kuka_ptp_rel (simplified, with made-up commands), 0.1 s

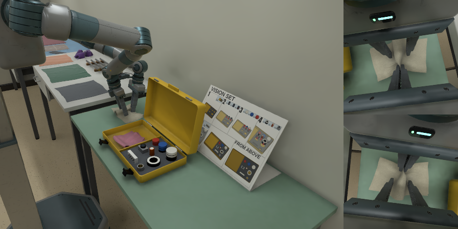R joints 75 2 -128 94 -125 60 -64, 505 33 18, 21 -2 -98, -9 -100 0, 51. L joints 61 10 -96 67 79 -77 -126, 559 28 17, -24 2 -97, 9 100 0, 3. Torso joints 912. Base. Camera -88 -1262 743, 52 72 -47, 81 -58 1

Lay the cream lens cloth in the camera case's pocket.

R: PTP_REL {A1 -0.03, A2 -0.12, A3 0.04, A4 -0.15, A5 0.08, A6 0.00, A7 -0.06}
R: GRIP(46.0)
L: GRIP(5.9)
